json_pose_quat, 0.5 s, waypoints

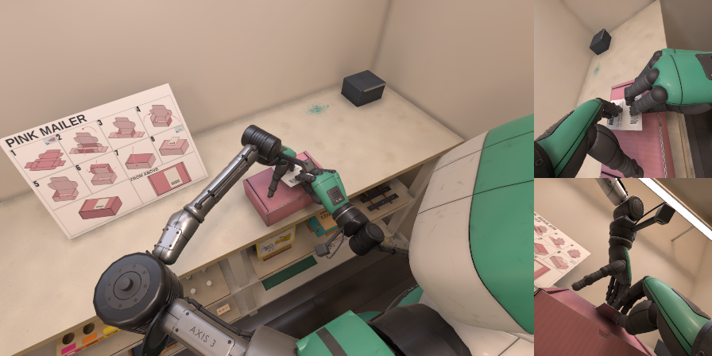R 505 8 101, 88 8 -47, 47 4 88, 3, tips 16 36 125, 24 53 126, 6 53 126, -10 41 61, -21 40 55. L 538 54 91, -1 14 -99, -55 82 12, 96, tips 15 12 123, 21 -105 124, 4 -104 126, -12 -106 122, -28 -104 102. Base. Camera 122 274 678, 58 -25 -77, -45 -89 -5
{"right": {"position": [0.505, 0.008, 0.101], "rotation": [0.344, 0.579, 0.634, 0.379], "gripper": 0.003, "thumb": [0.016, 0.036, 0.125], "index": [0.024, 0.053, 0.126], "middle": [0.006, 0.053, 0.126], "ring": [-0.010, 0.041, 0.061], "little": [-0.021, 0.040, 0.055]}, "left": {"position": [0.538, 0.054, 0.091], "rotation": [0.016, -0.289, 0.955, 0.069], "gripper": 0.096, "thumb": [0.015, 0.012, 0.123], "index": [0.021, -0.105, 0.124], "middle": [0.004, -0.104, 0.126], "ring": [-0.012, -0.106, 0.122], "little": [-0.028, -0.104, 0.102]}, "base": [0.000, 0.000, 0.000]}

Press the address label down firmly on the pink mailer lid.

{"right": {"position": [0.498, 0.007, 0.101], "gripper": 0.016, "thumb": [0.015, 0.030, 0.124], "index": [0.024, 0.061, 0.126], "middle": [0.006, 0.061, 0.126], "ring": [-0.010, 0.041, 0.063], "little": [-0.021, 0.040, 0.057]}, "left": {"position": [0.537, 0.056, 0.081], "rotation": [0.005, -0.286, 0.954, 0.087], "thumb": [0.015, 0.012, 0.124], "index": [0.021, -0.108, 0.124], "middle": [0.005, -0.114, 0.125], "little": [-0.028, -0.105, 0.102]}}
